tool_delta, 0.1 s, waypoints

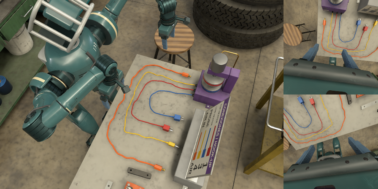R -155 905 525, 0 100 0, -47 0 -88, 110. L 91 921 832, 8 100 -4, -45 0 -89, 76. Base. Camera 1260, -4 86 50, 100 4 0

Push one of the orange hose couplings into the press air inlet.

R500500500 L498487570501516497475 B499500500
